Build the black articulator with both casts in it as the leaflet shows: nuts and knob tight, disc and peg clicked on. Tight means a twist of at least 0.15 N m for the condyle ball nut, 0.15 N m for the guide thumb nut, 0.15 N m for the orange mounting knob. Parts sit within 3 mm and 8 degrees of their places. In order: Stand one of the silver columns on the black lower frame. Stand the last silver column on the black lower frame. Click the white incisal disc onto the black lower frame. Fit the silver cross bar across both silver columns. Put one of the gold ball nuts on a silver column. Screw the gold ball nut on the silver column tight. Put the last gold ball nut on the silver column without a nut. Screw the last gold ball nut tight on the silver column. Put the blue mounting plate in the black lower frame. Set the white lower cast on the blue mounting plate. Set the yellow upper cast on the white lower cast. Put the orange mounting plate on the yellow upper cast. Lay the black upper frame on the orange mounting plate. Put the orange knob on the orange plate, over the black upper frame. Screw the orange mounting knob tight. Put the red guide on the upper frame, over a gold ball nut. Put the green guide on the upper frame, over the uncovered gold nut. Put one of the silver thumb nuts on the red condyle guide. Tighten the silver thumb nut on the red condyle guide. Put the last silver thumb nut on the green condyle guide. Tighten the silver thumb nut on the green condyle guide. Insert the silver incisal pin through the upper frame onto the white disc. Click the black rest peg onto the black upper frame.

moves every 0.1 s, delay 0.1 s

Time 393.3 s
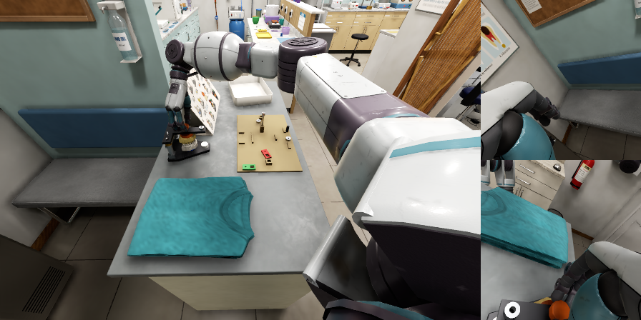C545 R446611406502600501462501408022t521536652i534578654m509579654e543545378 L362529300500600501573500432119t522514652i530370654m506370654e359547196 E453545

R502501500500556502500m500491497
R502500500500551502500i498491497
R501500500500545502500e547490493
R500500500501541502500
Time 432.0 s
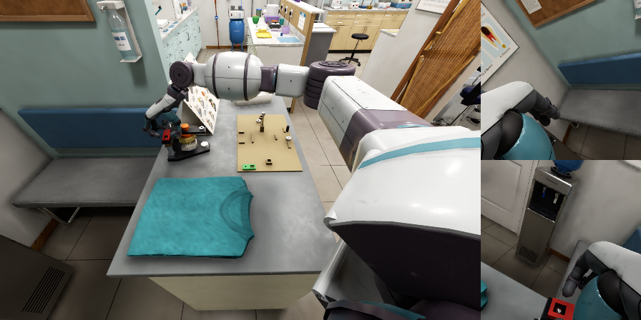C545 R430615391501599485400500493020t525529634i525586635m509554589e565557376 L362528300500600501573501432119t522514652i530370654m506370654e359546196 E453545

hold
hold
R500499500
hold
hold
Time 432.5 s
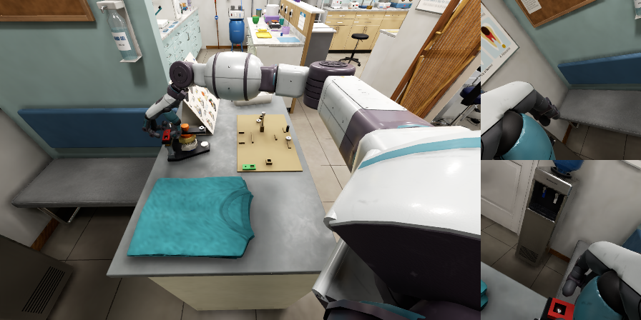C545 R430615391501599485400500493020t524530633i525586635m508554592e565557376 L362528300500600501573501432119t522514652i530370654m506370654e359546196 E453545

R501499499
R506492498500502500500
R513484497501505500500
R523485496501510500500
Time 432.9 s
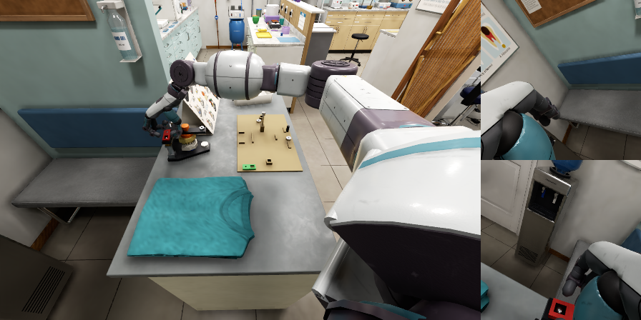C546 R431613390501599485400500495020t524530633i525587635m508554592e566556376 L362528300500600501573500432119t522514652i530370654m506370654e359546196 E453545

R531493495502515500500
R535500494502518500500
R534503494502519500500
R533505494501519500500
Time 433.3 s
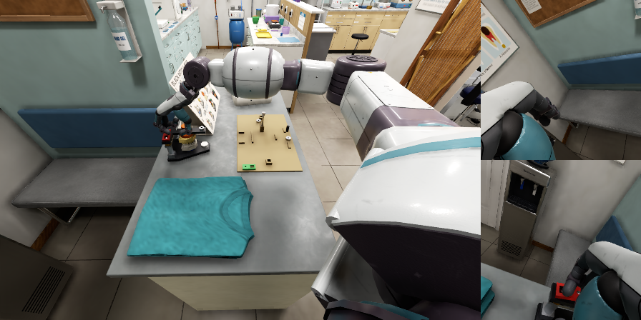C545 R443611388498599488401500516020t524530633i525586635m508554592e580553374 L362528300500600501573501432119t522514652i530370654m506370654e359546197 E453545

R532506493501519500500
R532506493502519499500
R533507493502519499500e530491488
R534507494502519499500e530493487
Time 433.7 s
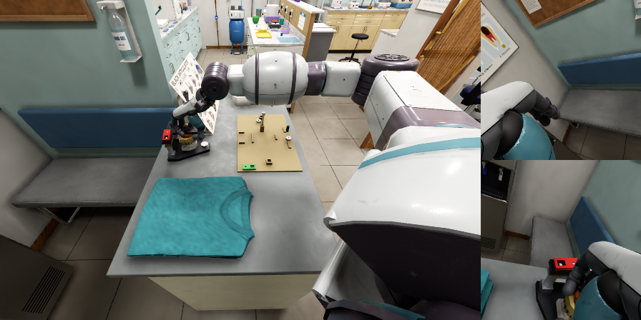C545 R456613386496599491409500542020t524530633i525586635m508554592e596551368 L362528300500600501573500432119t522514652i530370654m506370654e359546196 E453545

R533506494501519499500e528495487
R533506493501519499500
R532506494502519498500
R532507494502519498500
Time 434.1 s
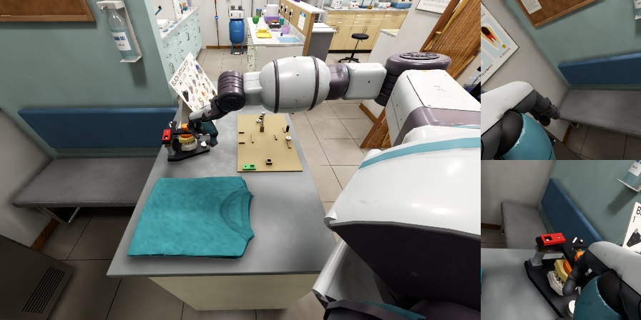C545 R470616384494600494424500565020t524530633i525586635m508554592e607549363 L362528300500600501573501432119t522514652i530370654m506370654e359546196 E453545

R532507494501518498500
R533507493501518498500
R533507493501519498500
R532507494501519498500
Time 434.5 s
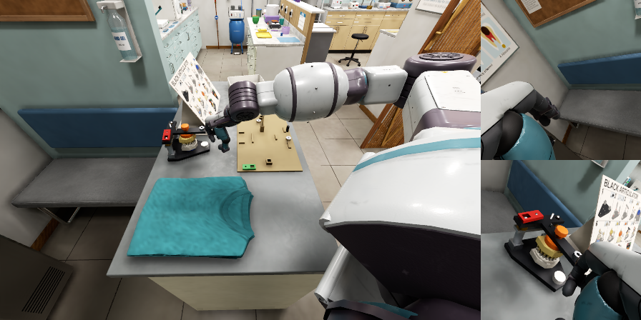C545 R483618381495600497443500582020t524530633i525586635m508554592e616547358 L362528300500600501573500432119t522514652i530370654m506370654e359546196 E453545

R532507494501519498500
R532509494501519497500
R531510494500519497500
R530513494500519497500
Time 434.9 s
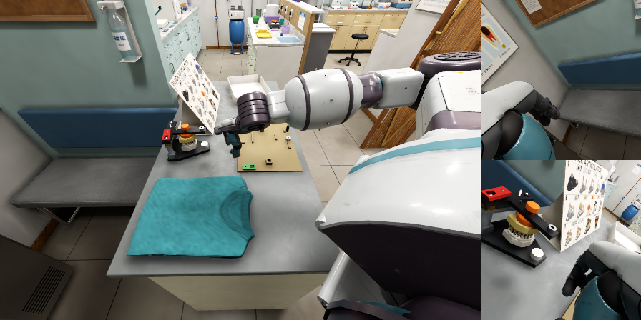C545 R496621379496600500468499595020t524530633i525586635m508554592e622546354 L362528300500600501573501432119t522514652i530370654m506370654e359546197 E453545

R529515495500519497500
R526520495500517497500
R522523496500514498500
R514524497500508498500
